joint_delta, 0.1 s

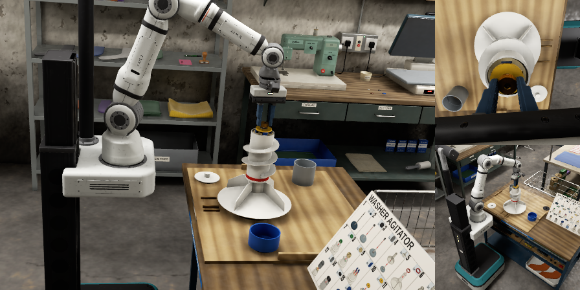R joints 13 12 104 0 64 -106, 519 -102 332, 0 0 -100, -100 -7 0, 27. Torso joints 513. Base. Camera 88 -1752 917, 16 91 -37, 99 -13 9

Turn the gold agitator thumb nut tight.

R501499502500499594494 B500500500
